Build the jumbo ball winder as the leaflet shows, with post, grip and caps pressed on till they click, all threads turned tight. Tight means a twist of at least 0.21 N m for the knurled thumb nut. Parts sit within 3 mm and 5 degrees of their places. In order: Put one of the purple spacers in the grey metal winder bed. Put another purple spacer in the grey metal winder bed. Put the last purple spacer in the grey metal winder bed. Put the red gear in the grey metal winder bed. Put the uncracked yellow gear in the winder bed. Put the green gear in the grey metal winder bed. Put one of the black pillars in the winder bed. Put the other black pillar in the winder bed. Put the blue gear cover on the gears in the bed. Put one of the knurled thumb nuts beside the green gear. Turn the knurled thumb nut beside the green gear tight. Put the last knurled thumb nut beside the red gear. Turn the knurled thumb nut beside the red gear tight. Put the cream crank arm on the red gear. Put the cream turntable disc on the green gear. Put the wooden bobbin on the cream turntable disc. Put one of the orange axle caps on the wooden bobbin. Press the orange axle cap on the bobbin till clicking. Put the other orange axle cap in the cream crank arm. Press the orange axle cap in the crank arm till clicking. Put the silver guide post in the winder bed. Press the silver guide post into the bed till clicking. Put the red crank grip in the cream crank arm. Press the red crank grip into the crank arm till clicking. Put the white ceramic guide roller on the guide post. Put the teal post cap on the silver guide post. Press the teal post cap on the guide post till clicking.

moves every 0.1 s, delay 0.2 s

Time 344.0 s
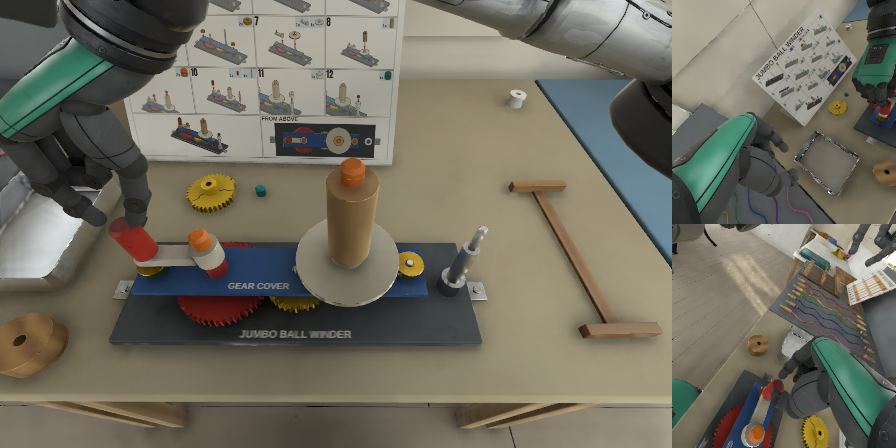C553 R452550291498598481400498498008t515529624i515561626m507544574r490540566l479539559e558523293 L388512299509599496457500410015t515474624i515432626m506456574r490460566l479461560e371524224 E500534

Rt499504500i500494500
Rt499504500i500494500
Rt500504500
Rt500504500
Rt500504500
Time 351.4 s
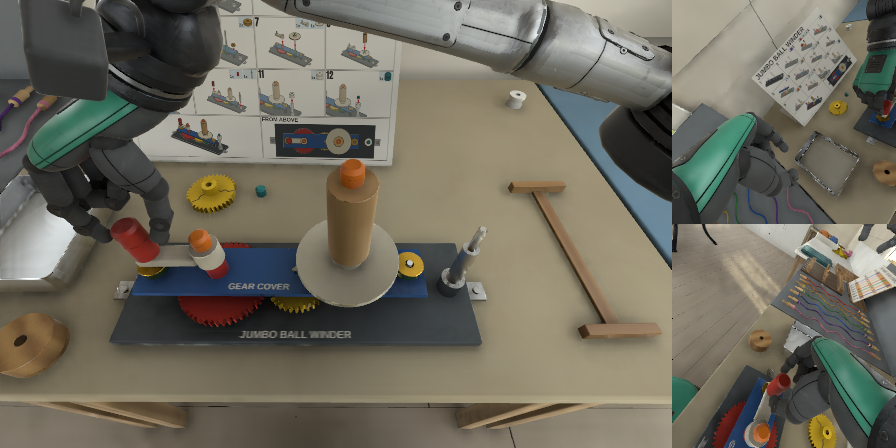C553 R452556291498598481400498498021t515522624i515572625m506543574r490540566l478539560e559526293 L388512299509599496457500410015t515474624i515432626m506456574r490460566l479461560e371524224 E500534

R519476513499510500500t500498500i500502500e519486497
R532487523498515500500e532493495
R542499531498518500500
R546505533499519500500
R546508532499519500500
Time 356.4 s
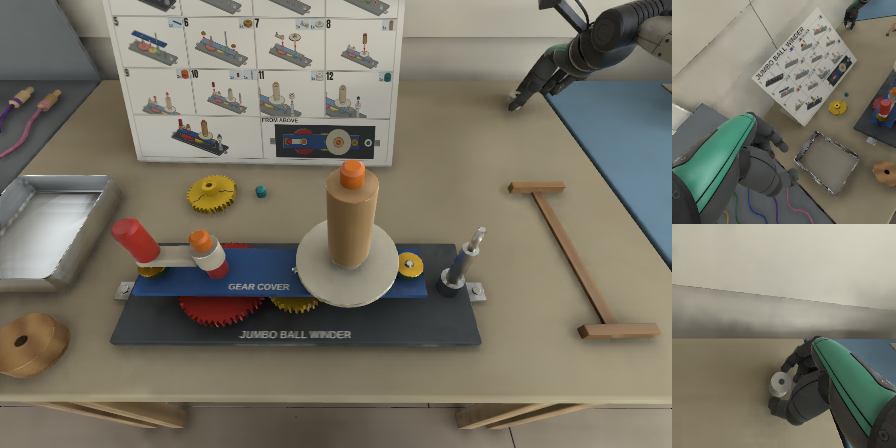C553 R586584394469594517549501587024t515520624i515574625m506544575r490540566l478539560e598535279 L388512299509600496457500410015t515474624i515432626m506456574r490460566l479461560e371524224 E500534

Ri500496500
Rt500504500i500495500
Ri500495500
Rt500503500
Rt500503500i500495500
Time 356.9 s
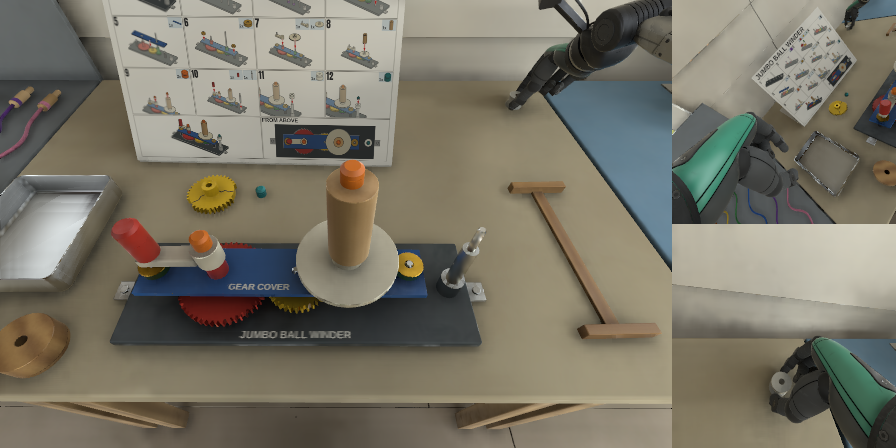C553 R586584394469594517549501587017t515525624i515569625m506544574r490540566l478539560e598535279 L388512299509600496457500410015t515474624i515432626m506456574r490460566l479461560e371524224 E500534

Ri500497500
Rt500502500i500496499m500500499
Rt500505499i501493498m500500497r500500497l501500497
hold
Rt501508498i501493498m500500497
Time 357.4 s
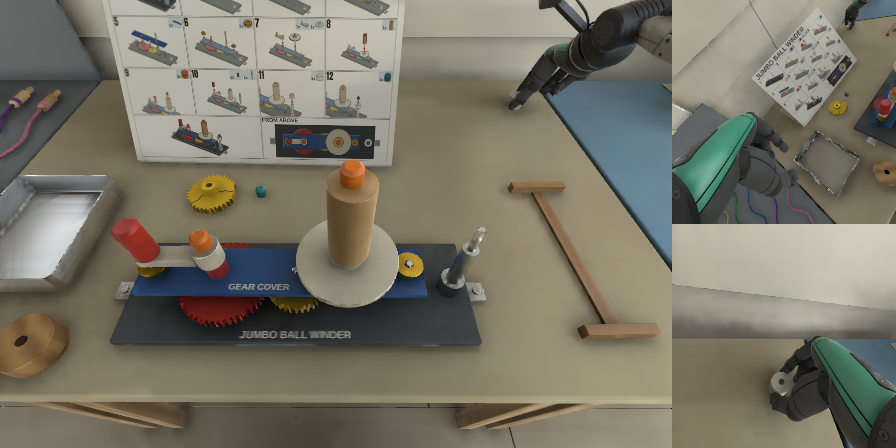C553 R586583394469594517549501587014t515526624i515566625m506544574r490540566l478539560e598535279 L388512299509599496457500410015t515474624i515432626m506456574r490460566l479461560e371524224 E500534

Rm500500497r500500497l501500497
Rm500500497
Rt500507499i501493499m500500497r500500497
Rm500500497r499500497l500501498
R500498500
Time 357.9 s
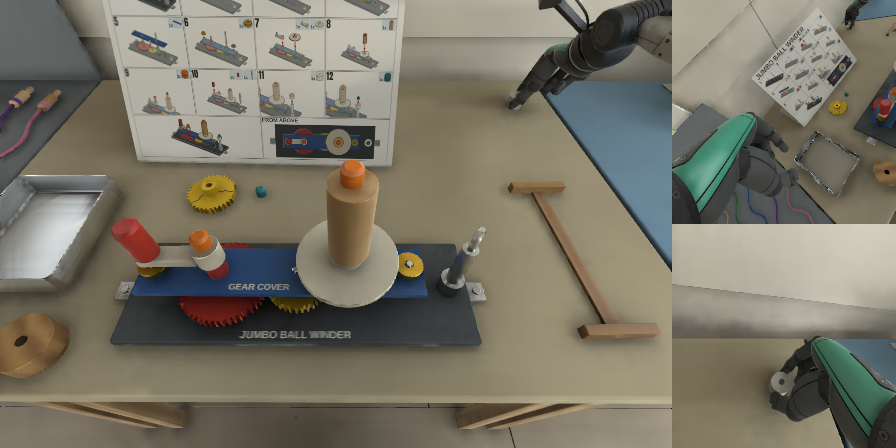C553 R586584394469594517549501587013t515527624i515566625m506544569r491540561l480539555e598535279 L388512299509600496457500410015t515474624i515432626m506456574r490460566l479461560e371524224 E500534

Rm500500497r500501498
R500496500
R500493499m500501498r500502499l500501499
R497489495500497500500
R493485487500493500500
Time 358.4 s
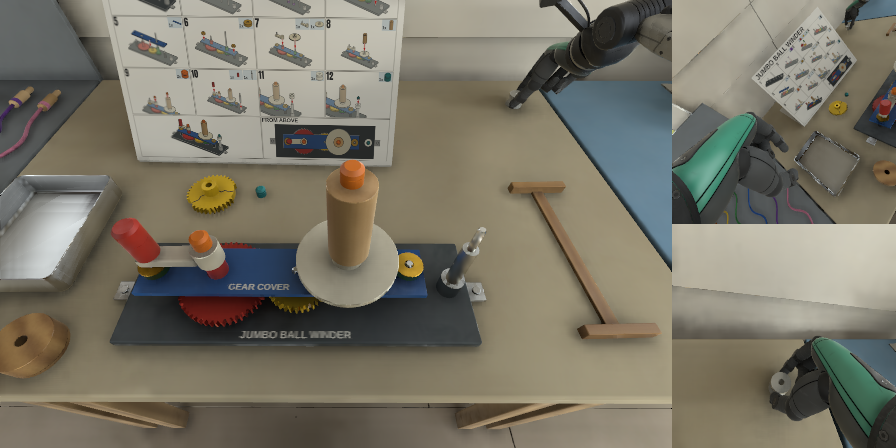C553 R586583394469594517549501587013t515526624i515566626m506544565r491541558l479540553e598535279 L388512299509599496457500410015t515474624i515432626m506456574r490460566l479461560e371524224 E500534

R489483479500488500500
R486483473500485500500
R484486470499482500500e521495481
R483489469499481500500e519495481
R483490470500480501500
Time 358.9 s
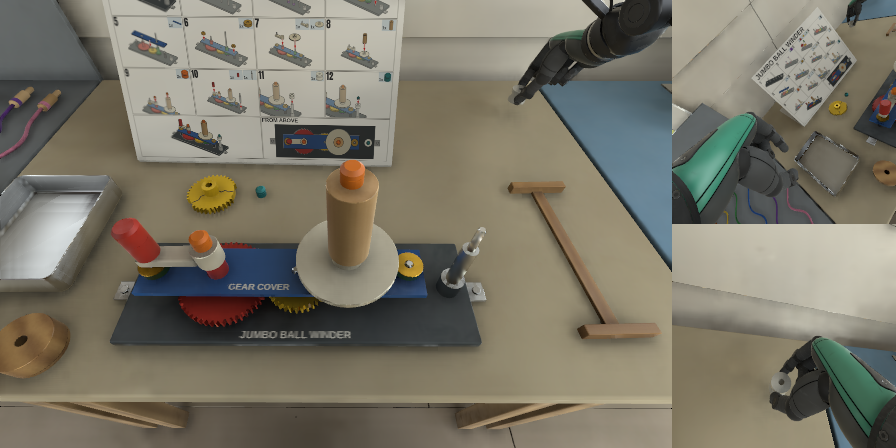C553 R581575385467594512534500594014t515526624i515566626m506545564r490542558l479541552e605533274 L388512299509599496457500410015t515474624i515432626m506456574r490460566l479461560e371524224 E500534

R483490469500480501500
R483490469500480501500
R482489469499480501500
R482490469499480500500
R482490469500480500500
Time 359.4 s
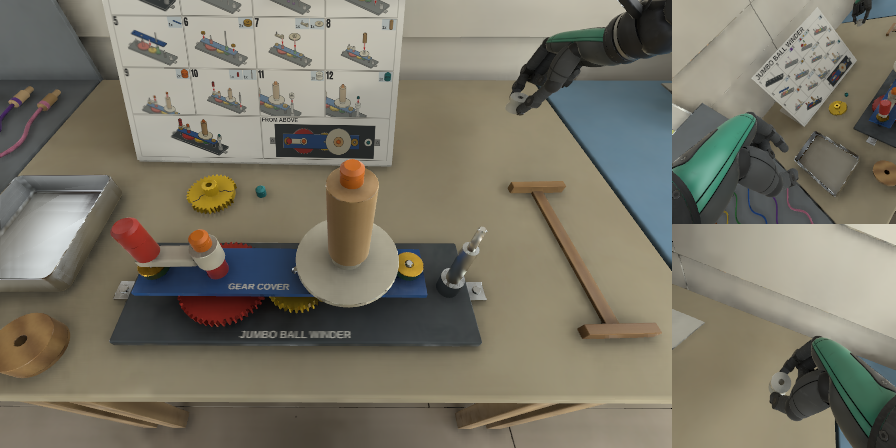C553 R573571371465594502504500600014t515526624i515566626m506545564r490542558l479541552e614532264 L388512299509599496457500410015t515474624i515432626m506456574r490460566l479461560e371524224 E500534

R482490469500480501500
R482490469499481501500
R483490470499481500500
R482490470499480500500e504496493
R482489469500480501500
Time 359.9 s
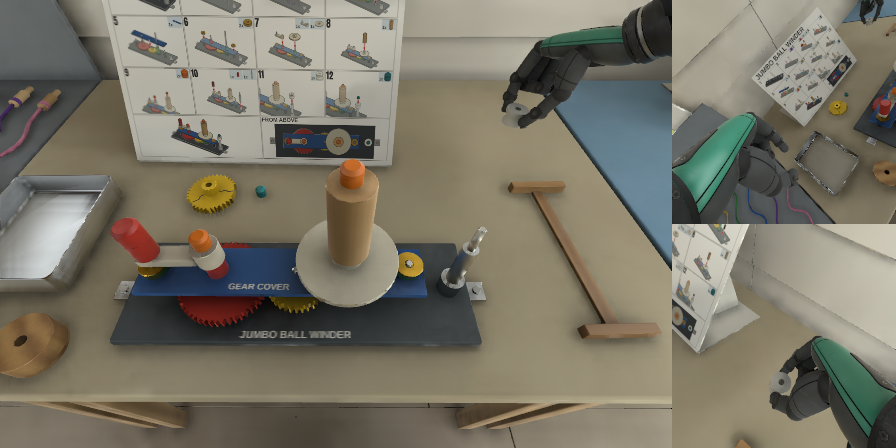C553 R564565353467594489468500595014t515526624i515566626m506545564r490542558l479541552e618532258 L388512299509599496457500410015t515474624i515432626m506456574r490460566l479461560e371524224 E500534

R482489469500480501500
R482490469499480500500
R482490469499480500500
R481490469499481501500
R481490469499481501500
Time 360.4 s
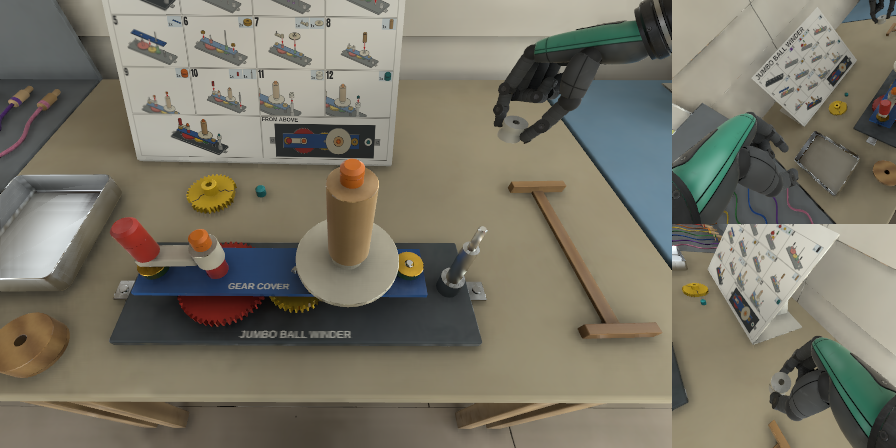C553 R556560337473594479438500579014t515526624i515566626m506545564r490542558l479541552e620531255 L388512299509600496457500410015t515474624i515432626m506456574r490460566l479461560e371524224 E500534

R482490469499481500500
R482490469500480500500
R482490469500480500500
R481490469499481500500e498496504
R481489469499481500500e498495504
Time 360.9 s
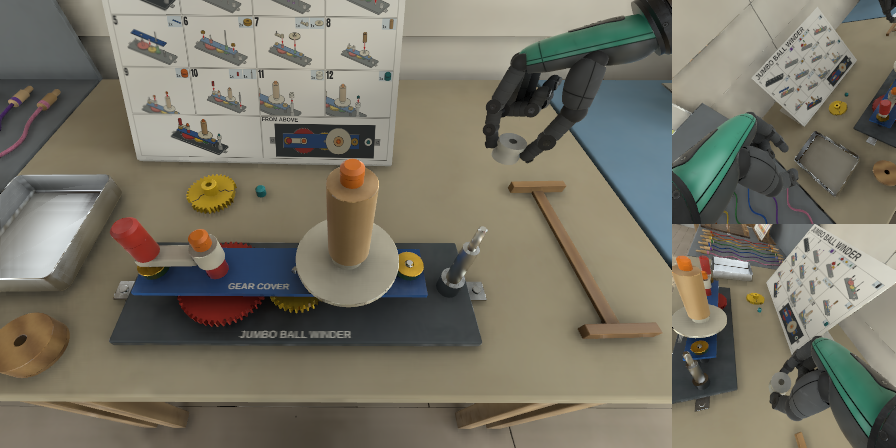C553 R547556321482594471416500554014t515526624i515566626m506545564r490542558l479541552e620531254 L388512299509600496457500410015t515474624i515432626m506456574r490460566l479461560e371524224 E500534

R482489469500481501500
R482490469500481501500
R482491469499481500500
R481491469499481500500
R482492470499481500500
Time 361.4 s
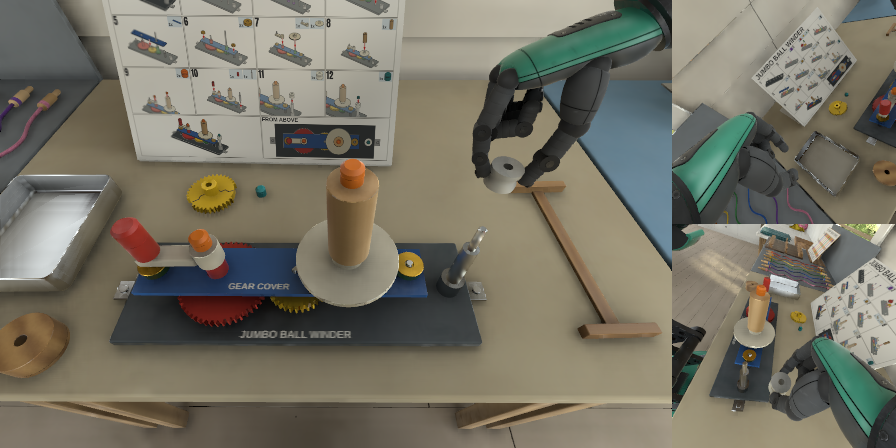C553 R539551305492594467403500524014t515526624i515566626m506545564r490542558l479541552e619529256 L388512299509600496457500410015t515474624i515432626m506456574r490460566l479461560e371524224 E500534

R484496474500485500500
R489501481500491500500
R494504488
R498503495499498501500
hold
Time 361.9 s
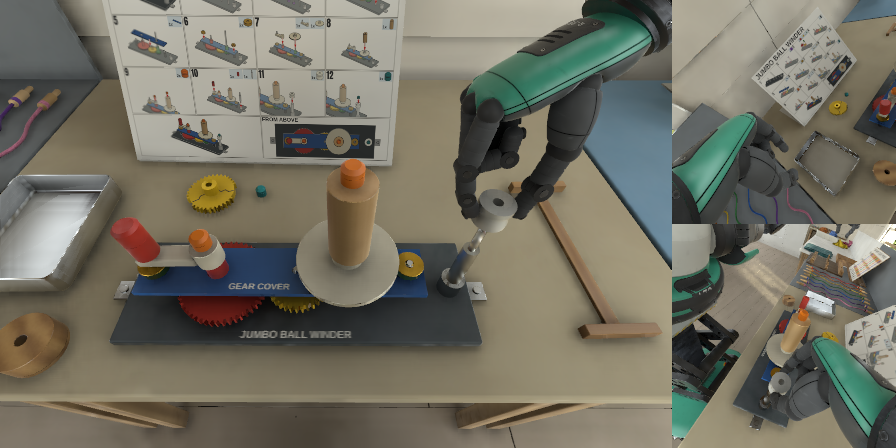C553 R532549292501594466400501499014t515526624i515566626m506545564r490542558l479541552e616529260 L388512299509599496457500410015t515474624i515432626m506456574r490460566l479461560e371524224 E500534

R500500500500500500500
hold
R500499500
hold
R500502501
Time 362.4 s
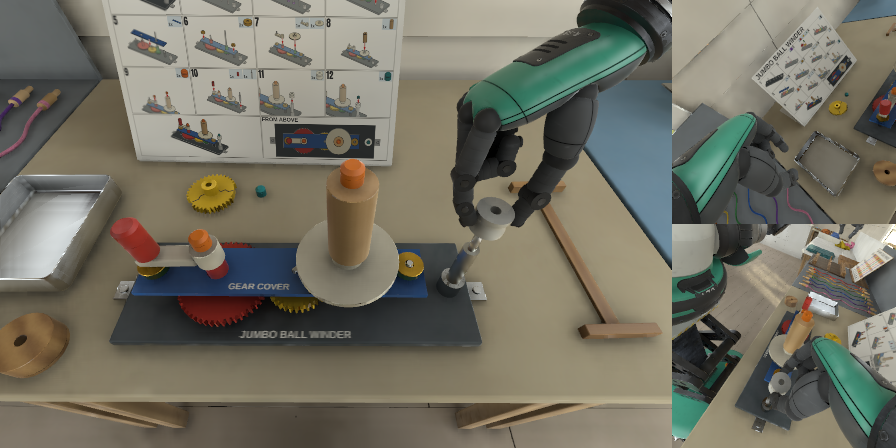C553 R532550292501594466400500498014t515526624i515566626m506545564r490542558l479541552e616530260 L388512299509600496457500410015t515474624i515432626m506456574r490460566l479461560e371524224 E500534

R500504502500500501500
R500505502
R500504501
R500504500
R500503499
R501504499e502497497
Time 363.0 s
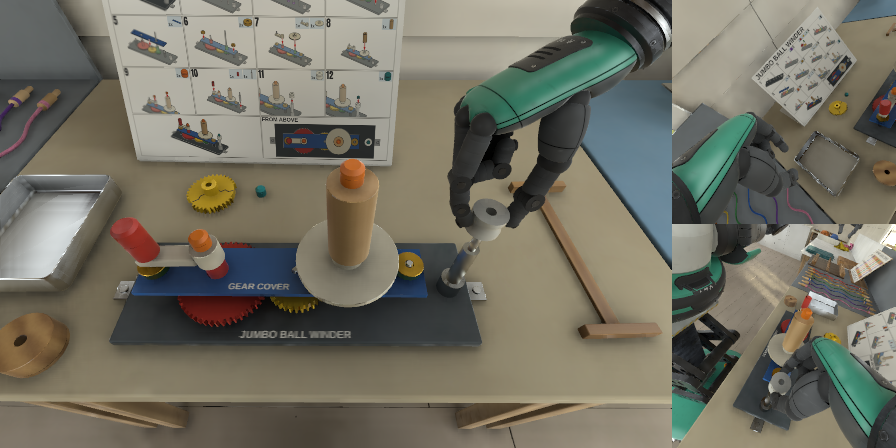C553 R532551292500594466400499498014t515526624i515566626m506545564r490542558l479541552e616530260 L388512299509600496457500410015t515474624i515432626m506456574r490460566l479461560e371524224 E500534

R501505500
R500503500501500500500
hold
hold
hold
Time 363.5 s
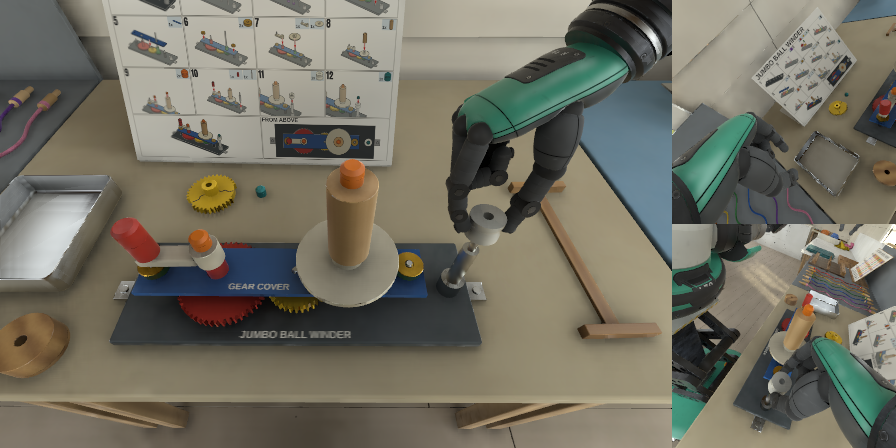C553 R532553292500594466400500498014t515526624i515566626m506545564r490542558l479541552e617530260 L388512299509600496457500410015t515474624i515432626m506456574r490460566l479461560e371524224 E500534

R501505499504500502500
R501510499507500504500
R501513498
R501512499
R500510500
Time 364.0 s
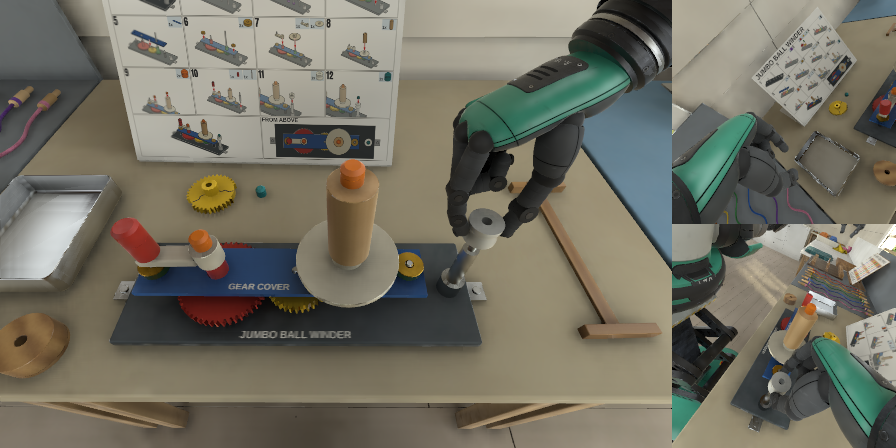C553 R532554292499595469400498498014t515526624i516565626m506545564r490542558l479541552e618531257 L388512299509599496457500410015t515474624i515432626m506456574r490460566l479461560e371524224 E500534

R500508500
hold
hold
R500500500
hold
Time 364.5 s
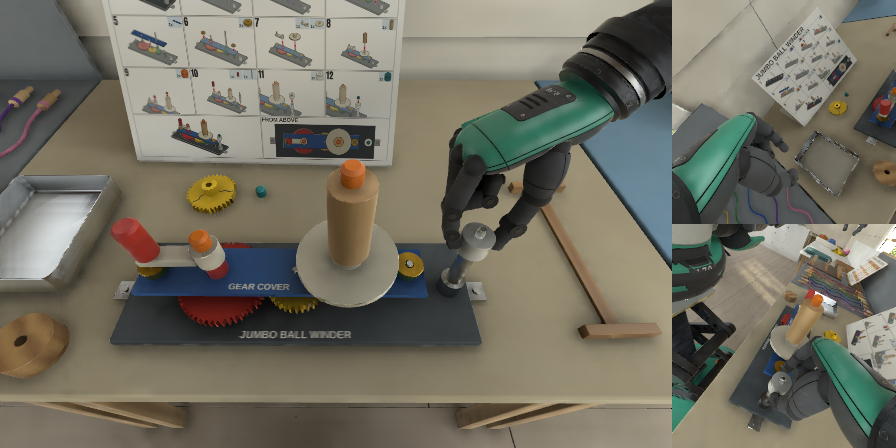C553 R532560292497596472400496498014t515526624i516565626m506545564r490542558l479541552e619532256 L388512299509599496457500410015t515474624i515432626m506456574r490460566l479461560e371524224 E500534

hold
Rt500504499i500497499
Rt499500500i500499500
Rt500499500i500501500
Rt500498500i500502500
Rt500498500i500502500
Rt500497500i500503500
Rt500496500i500505500m500499504r500499502l500499502
Rt500497500m500500506r500497503
Rm500500506r500499506l500499505
Rm500500506
